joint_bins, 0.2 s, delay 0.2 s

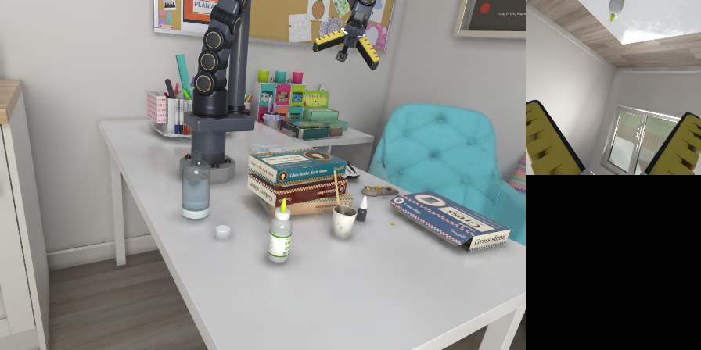R joints -44 6 -10 23 -29 27 -85, 341 165 375, 46 -60 -65, 67 72 -20, 88. Camera 947 -376 385, -80 49 -35, 49 87 9

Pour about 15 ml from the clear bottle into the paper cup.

153 119 134 137 127 110 144 255
